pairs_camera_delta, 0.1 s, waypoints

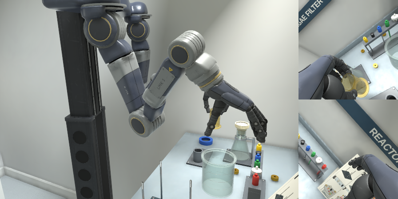R 206 82 574, 4 96 27, 98 2 -19, 96, tips 15 -12 123, 21 106 124, 4 106 125, -13 107 122, -28 104 102. L 276 47 981, 4 96 27, -90 -9 42, 37, tips 15 -21 124, 21 -73 125, 4 -73 125, -12 -66 122, -27 -69 110. Base. Camera 555, -4 -96 -28

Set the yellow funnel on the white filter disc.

R: position x=+1 y=+0 z=+0 rotation rx=+0.0 ry=+0.0 rz=+0.1 | L: position x=+72 y=-32 z=-9 rotation rx=-0.3 ry=-10.5 rz=-3.2 grip=-15 thumb thumb_x=+1 thumb_y=-16 thumb_z=-4 index index_x=-1 index_y=+10 index_z=-2 middle middle_x=+1 middle_y=+6 middle_z=-2 little little_x=+0 little_y=+0 little_z=+0 | base forward=-1 left=+0 turn_left=+0.0
